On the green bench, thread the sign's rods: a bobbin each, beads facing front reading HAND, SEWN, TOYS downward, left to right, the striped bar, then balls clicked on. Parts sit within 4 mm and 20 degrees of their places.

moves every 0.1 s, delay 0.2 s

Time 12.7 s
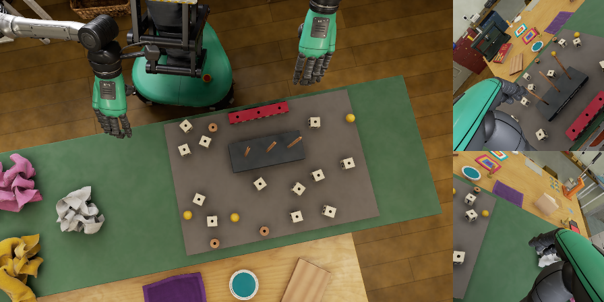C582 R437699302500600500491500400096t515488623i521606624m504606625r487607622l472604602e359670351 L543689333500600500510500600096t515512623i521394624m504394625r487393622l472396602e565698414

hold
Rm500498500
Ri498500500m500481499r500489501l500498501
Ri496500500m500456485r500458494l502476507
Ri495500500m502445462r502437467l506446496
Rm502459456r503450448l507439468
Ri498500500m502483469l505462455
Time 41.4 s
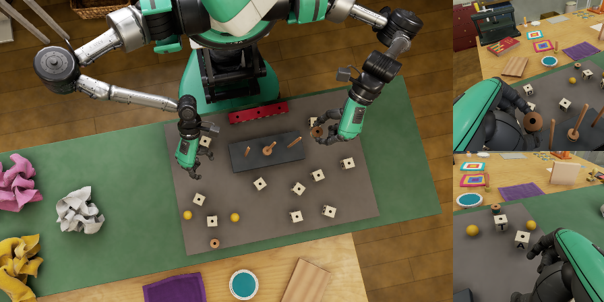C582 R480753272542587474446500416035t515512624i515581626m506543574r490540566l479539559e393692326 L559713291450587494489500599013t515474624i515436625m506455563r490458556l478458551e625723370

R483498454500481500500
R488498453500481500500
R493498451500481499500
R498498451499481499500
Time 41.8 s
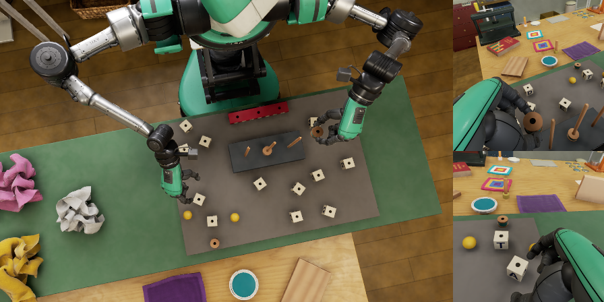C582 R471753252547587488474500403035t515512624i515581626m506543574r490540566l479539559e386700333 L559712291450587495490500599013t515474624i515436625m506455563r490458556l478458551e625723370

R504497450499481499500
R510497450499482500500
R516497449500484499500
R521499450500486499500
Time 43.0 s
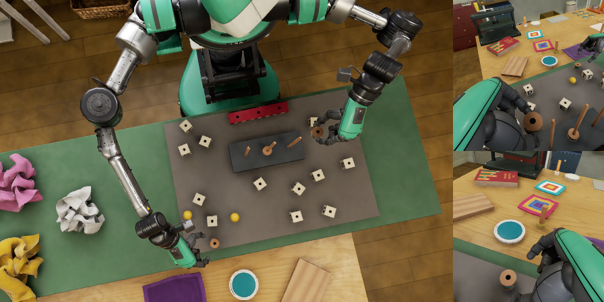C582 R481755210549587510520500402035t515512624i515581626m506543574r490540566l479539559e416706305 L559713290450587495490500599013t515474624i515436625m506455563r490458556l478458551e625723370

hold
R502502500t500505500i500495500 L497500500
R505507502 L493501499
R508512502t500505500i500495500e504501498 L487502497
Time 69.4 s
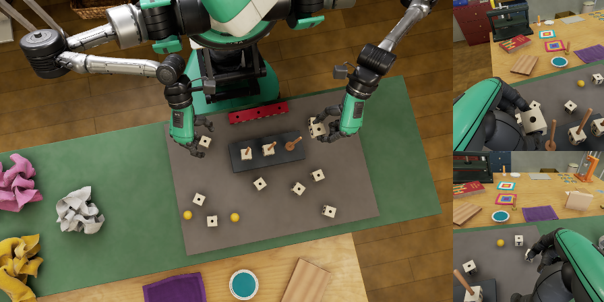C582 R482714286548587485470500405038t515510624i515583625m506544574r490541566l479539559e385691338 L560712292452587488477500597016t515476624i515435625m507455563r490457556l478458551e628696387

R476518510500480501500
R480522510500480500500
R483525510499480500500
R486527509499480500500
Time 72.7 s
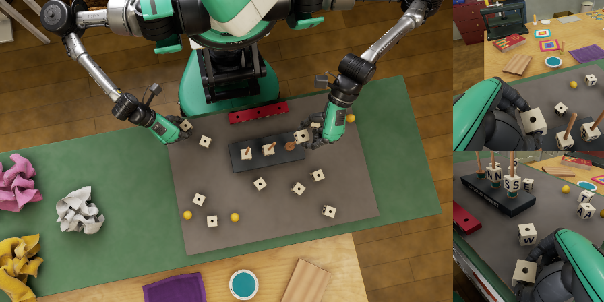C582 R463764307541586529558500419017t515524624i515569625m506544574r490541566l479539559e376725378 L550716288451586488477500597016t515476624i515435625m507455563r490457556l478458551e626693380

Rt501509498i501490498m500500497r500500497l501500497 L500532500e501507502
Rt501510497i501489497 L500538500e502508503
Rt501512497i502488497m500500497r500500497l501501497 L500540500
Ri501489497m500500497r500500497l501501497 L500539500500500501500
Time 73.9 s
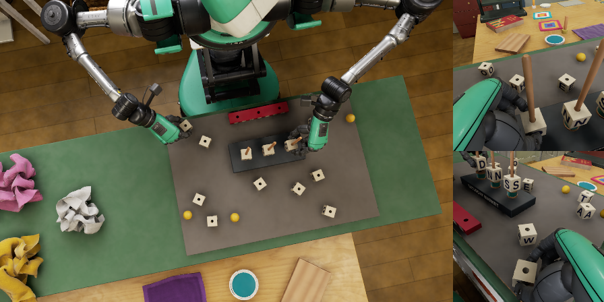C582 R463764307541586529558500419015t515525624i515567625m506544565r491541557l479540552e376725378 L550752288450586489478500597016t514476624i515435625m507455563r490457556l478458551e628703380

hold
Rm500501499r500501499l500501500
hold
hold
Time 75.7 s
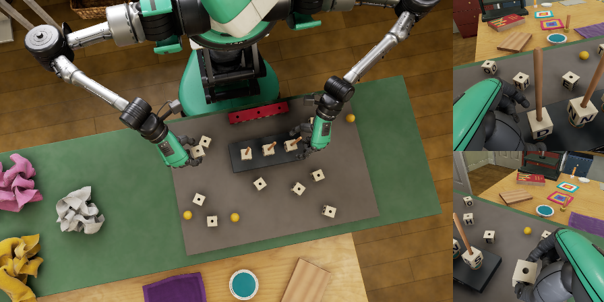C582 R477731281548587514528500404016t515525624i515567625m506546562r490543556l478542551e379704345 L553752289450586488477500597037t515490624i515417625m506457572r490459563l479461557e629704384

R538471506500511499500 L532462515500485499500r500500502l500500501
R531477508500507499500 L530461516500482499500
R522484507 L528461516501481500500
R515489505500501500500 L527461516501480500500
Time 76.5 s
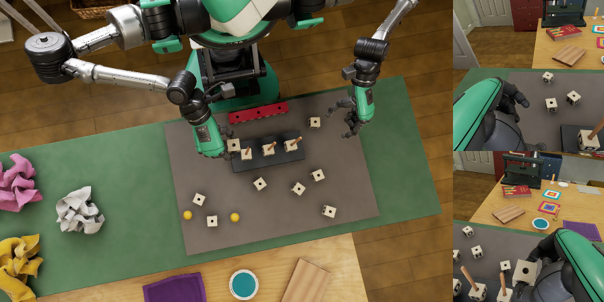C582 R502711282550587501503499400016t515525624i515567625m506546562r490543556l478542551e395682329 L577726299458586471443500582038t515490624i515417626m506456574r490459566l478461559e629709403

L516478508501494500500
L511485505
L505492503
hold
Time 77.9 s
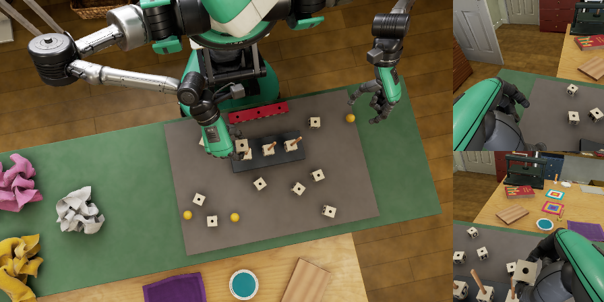C582 R508712282551586501503500400016t515525624i515567625m506546562r490543556l478542551e399678326 L589710305465586464428500569038t515490624i515417626m506456574r490459566l478461559e628709404

R502505500
R500505500
R500505500
R500506500
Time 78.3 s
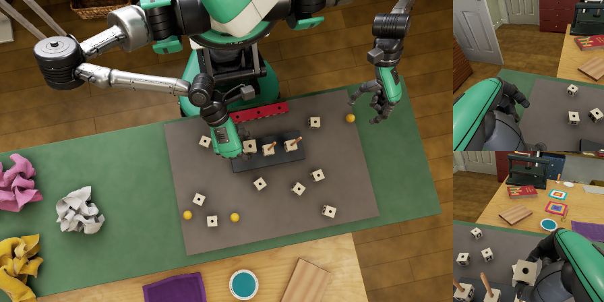C582 R513714282551586501503500400016t515525624i515567625m506546562r490543556l478542551e403677324 L589710305465586464428500569038t515490624i515417626m506456574r490459566l478461559e628709404

R500507501
R499510501
R499514500
R500521500
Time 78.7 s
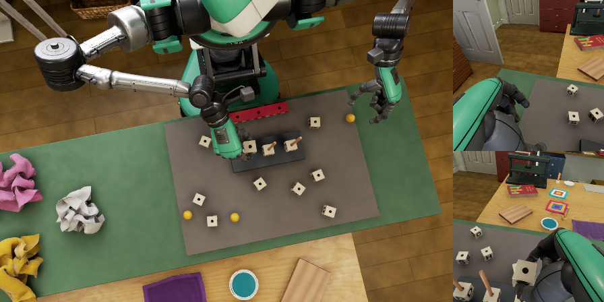C582 R513716282551586501503500400016t515525624i515567625m506546562r490543556l478542551e403678323 L589710305465586464428500569038t515490624i515417626m506456574r490459566l478461559e628709404

R500526500e500506496
R500530500e501507495
R500532500e502508494
R500531500e502510493
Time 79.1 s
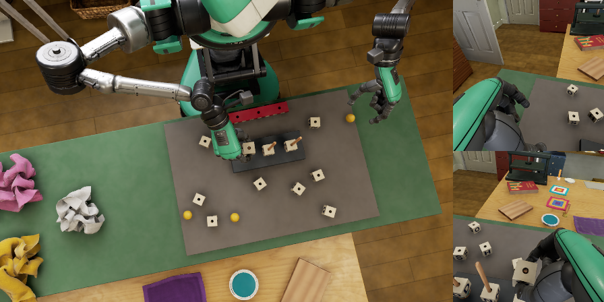C582 R513724282551586501503500400016t515525624i515567625m506546562r490543556l478542551e403680322 L589710305465586464428500569038t515490624i515417626m506456574r490459566l478461559e628709404

R500528500e501509494
R500524500t499512497e502507495
R500521500
R500517500
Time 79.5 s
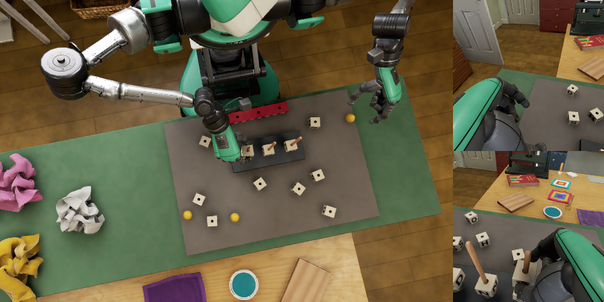C582 R513735282551586501503500400016t515525624i515567625m506546562r490543556l478542551e403683320 L589710305465586464428500569038t515490624i515417626m506456574r490459566l478461559e628708404

R500513500
R500509500
R500506499
hold
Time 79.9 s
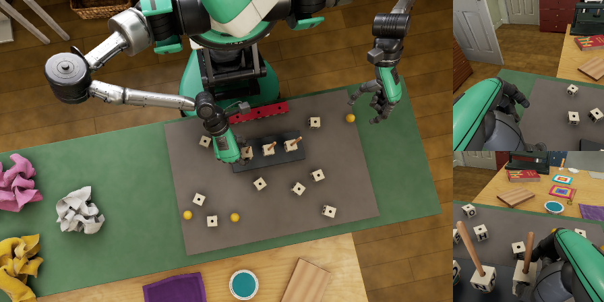C582 R513744282551586501503500400016t513525624i515567625m506546562r490543556l478542551e404686318 L589710305465586464428500569038t515490624i515417626m506456574r490459566l478461559e628709404

hold
hold
R500501500t501506499i501495499
R500502500t500501500i500500501
Rt500499500i500501500
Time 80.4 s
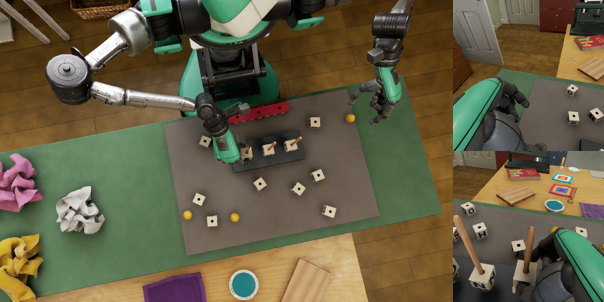C582 R513745282551586501503500400016t513525624i515567625m506546562r490543556l478542551e404687318 L589710305465586464428500569038t515490624i515417626m506456574r490459566l478461559e628709404

Rt500498500i500501500
Rt500498500i500502499
Rt500498500i500503500
Rt500493500i500508500m500499504r500499504l500499503
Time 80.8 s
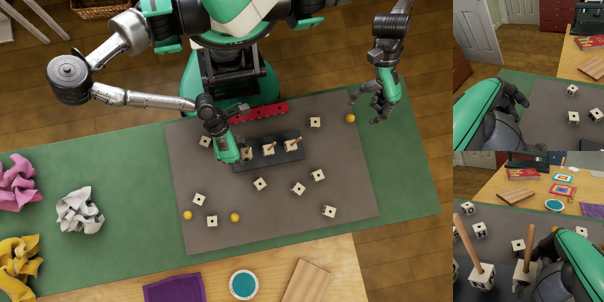C582 R513746282551586501503500400019t514523624i515568625m506546562r490543556l478542551e404687317 L589710305465586464428500569038t515490624i515417626m506456574r490459566l478461559e628709404

R499499500t501488500i500513500m500499506
R495496500m500500506r500498507l501498506
R489492500500501500500m500500506
R481486502500502500500t501498500m500499505r500500503l500500503
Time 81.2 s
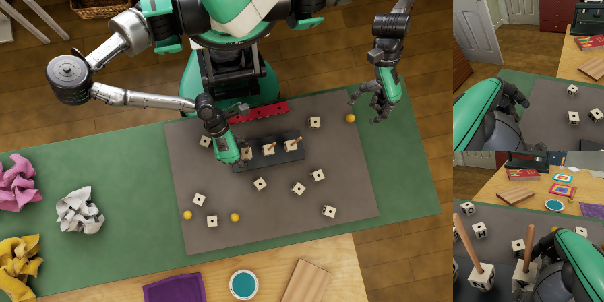C582 R513746282551586501503500400029t514516625i515577625m506544566r490542559l478541553e404687317 L589710305465586464428500569038t515490624i515417626m506456574r490459566l478461559e628709404

R475482503500504500500i500501500m500499504r500500502l500500502
R476481504500510500500r500500502l500500502
R483483505501516500500m500500501e495490509
R490485506501520500500m500500501r500500502
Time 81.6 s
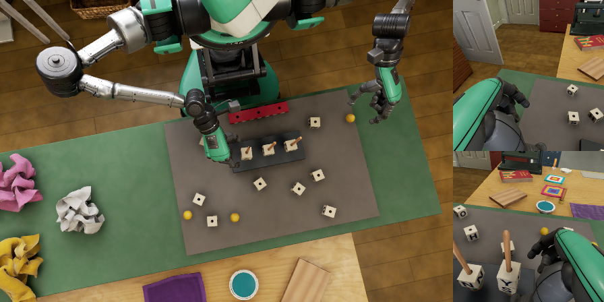C582 R504740282551586499499499400038t515510625i515583625m506544573r490541564l478540558e397688323 L589710305465586464428500569038t515490624i515417626m506456574r490459566l478461559e628709404

R493487506500521501500
R494490507500521501500
R495490507500520500500
R494494509501520500500
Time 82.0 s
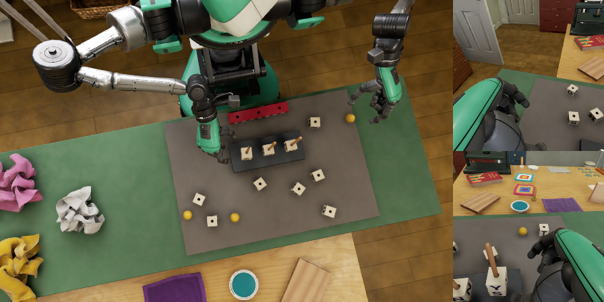C582 R500734284549586485472500404038t515510625i515583625m506544574r490541566l478540559e398683325 L589710305465586464428499569038t515490624i515417626m506456574r490459566l478461559e628709404

R494497510500520500500
R493502510500521501500e524482492
R494505509500521501500e526482491
R494508508501520500500
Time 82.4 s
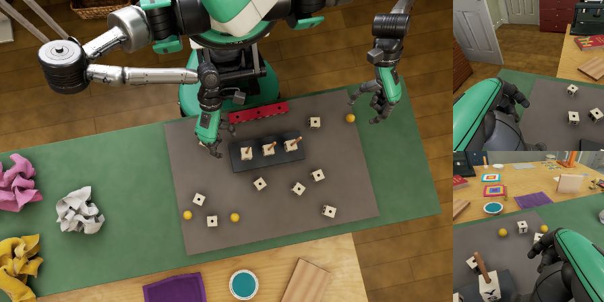C582 R497732287543586472446500416038t515510625i515583625m506544574r490541566l478540559e405677322 L589710305465586464428500569038t515490624i515417626m506456574r490459566l478461559e628709404

R495509508501520500500
R495510508501521500500
R496510507500521500500
R497511506500520500500
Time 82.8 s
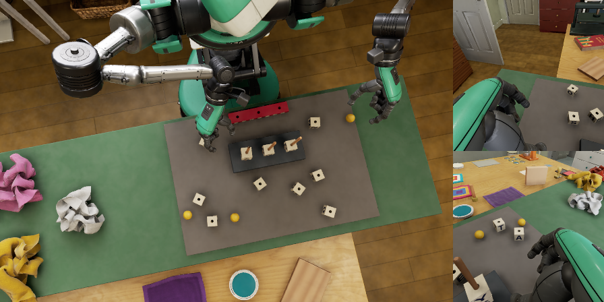C582 R494735289535586463427500432038t515510625i515583625m506544574r490541566l478540559e415672318 L589710305465586464428500569038t515490624i515417626m506456574r490459566l478461559e628709404

R497511506501520501500e530491494
R496511506501520500500e530488499
R496510506500521500500e528489500
R496511506501521500500e528490501
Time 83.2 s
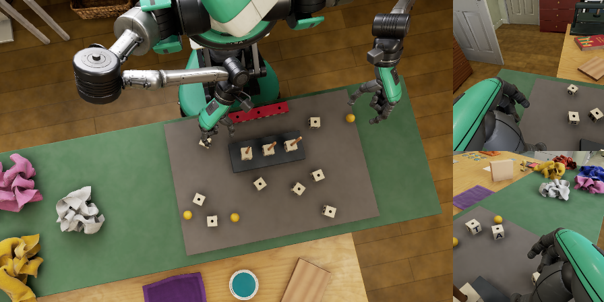C582 R492740292521586454409500459038t515510625i515583625m506544574r490541566l478540559e427670314 L589710305465586464428500569038t515490624i515417626m506456574r490459566l478461559e628709404

R496510505501520500500e526493501
R496509505500520500500e521497498
R496511507501520500500e518505494
R496510506501520500500
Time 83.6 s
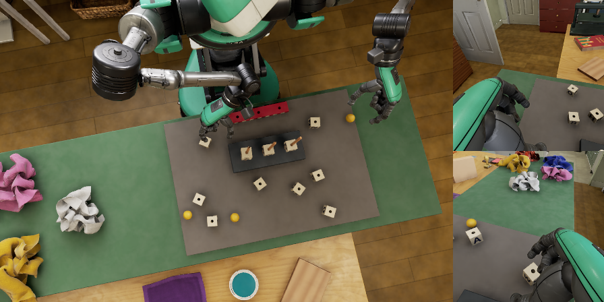C582 R490743294508586450401500483038t515510625i515583625m506544574r490541566l478540559e438665314 L589709305465586464428500569038t515490624i515417626m506456574r490459566l478461559e628708404

R495510506501520500500
R494510507500520500500e513501499
R494510508500519500500e514495503
R492509508500517500500e509496503
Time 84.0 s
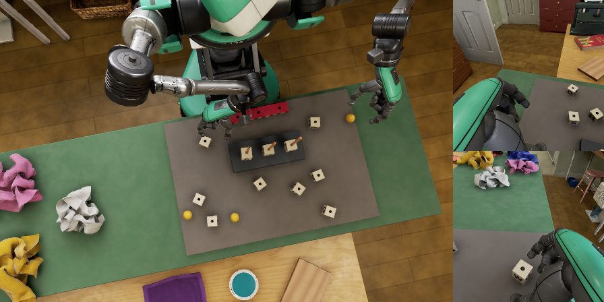C582 R487748296492587450401500515038t515510625i515583625m506544574r490541566l478540559e445668312 L589710305465586464428500569038t515490624i515417626m506456574r490459566l478461559e628708404

R491509508500513500500
R492513505501508500500
R494513502501504500500
R497509500
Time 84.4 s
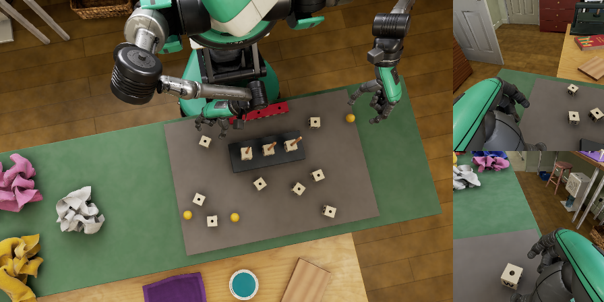C582 R484752300482586453407500536038t515510625i515583625m506544574r490541566l478540559e449667312 L589710305465586464428500569038t515490624i515417626m506456574r490459566l478461559e628709404

hold
hold
hold
R498504497t500504500i500494500
R496508494
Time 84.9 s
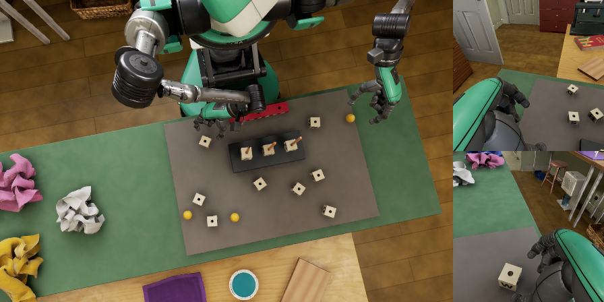C582 R483755300480587454408500538038t515510625i515583625m506544574r490541566l478540559e449669311 L589710305465586464428500569038t515490624i515417626m506456574r490459566l478461559e628709404

R494513492499500499500t500504500
R494515491t500504500i500495500
R495515491500499500500
R497513492t500504500i500495500
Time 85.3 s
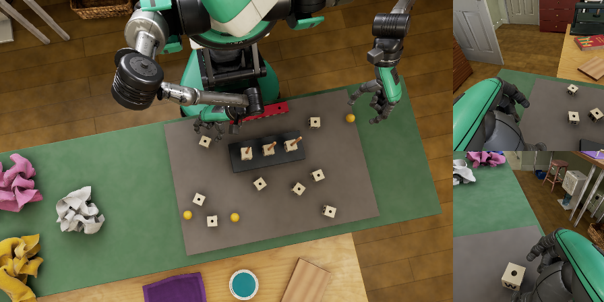C582 R481758298481586454408500538032t515514625i515578625m506544574r490541566l478540559e448670310 L589710305465586464428500569038t515490624i515417626m506456574r490459566l478461559e628709404

R498509495t500504500i500496500
R498505497t500504500i500496500
R499502499t500505500i500496500
Rt500505500i500496500
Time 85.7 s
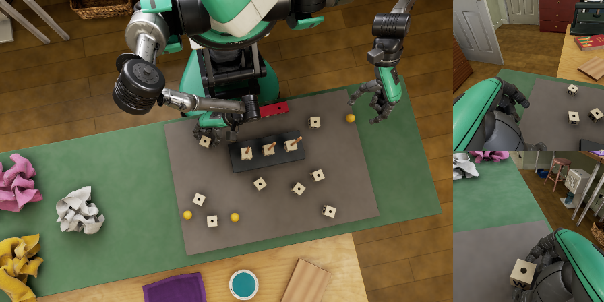C582 R480764295481587454407500538025t515518625i515573625m506544574r490541566l478540559e449673308 L589710305465586464428500569038t515490624i515417626m506456574r490459566l478461559e628709404

Rt500505500i500496500
Rt500505500i500496500
Rt500501500i500499500
Rt500504499i501496499m500500499r500500499
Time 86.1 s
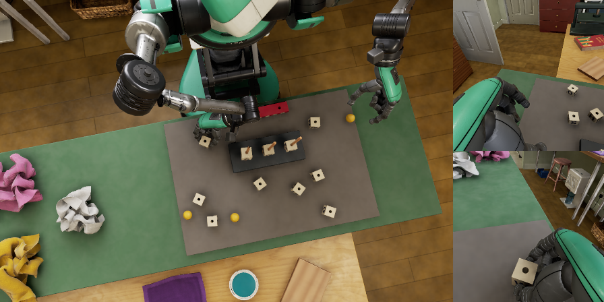C582 R480764294481587453407500538017t515524625i515568625m506544574r490541566l478540559e449673308 L589710305465586464428500569038t515490624i515417626m506456574r490459566l478461559e628709404

Rt500509498i501491498m500500497r500500497l501500498
Rt500512497i501489497
Rt501511497m500500497r500500497l501500497
R500496500t501512497i501488497m500500497r500500497 L499503501
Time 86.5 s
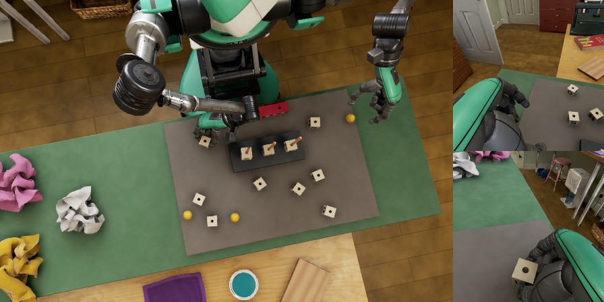C582 R480764294481587453407500537016t515525625i516568625m506544573r490541565l479540559e449673308 L589710305465586464428500569038t515490624i515417626m506456574r490459566l478461559e628709404

R501490500m500500497r500500497l500500498 L498509501500501500500
R504481501m500500497r500500497l500500498 L496516502499504500500
R509473501500499500500 L495522503499508500500e497516513
R518467501500495500500m500500497r500500497l500501498e503484510 L495526504500511500500e496519515
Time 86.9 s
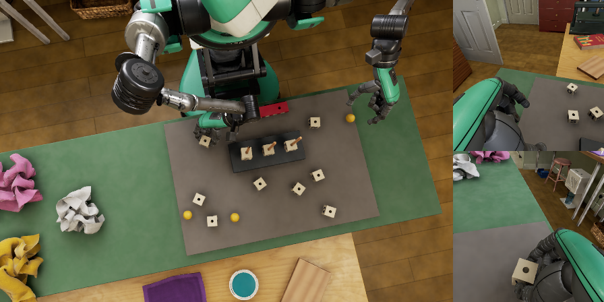C582 R480762294481587453407500537015t515526624i515567625m506544569r490541561l479540555e448673309 L588712305464586464428500570038t515490624i515417626m506456574r490459566l478461559e628709405

R527464501500490500500e510483512 L495528503500515500500
R534461501499486500500m500500497r500501497l500501498 L495526503499517500500
R537464503500483500500 L495530504500518500500
R537462502499482500500 L495527503500518499500
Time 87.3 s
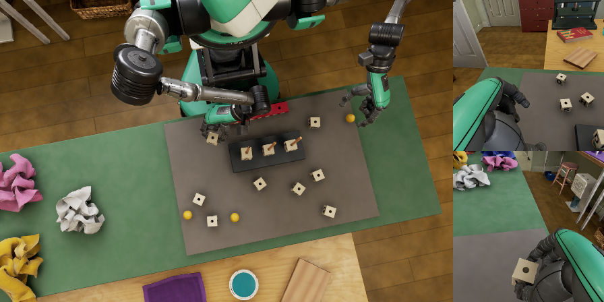C582 R488748295486587452404501529015t515526624i515567625m506544565r490540558l479541553e449667313 L586722306459586470442500581038t515490624i515417626m506456574r490459566l478461559e627716410

R537462501499482500500m500501499r499501499l500501499 L494528502500518499500
R537463501499482500500 L494528503500518500500
R537463501500482500500 L494528503500518500500
R537464501500482500500 L495528503500517500500
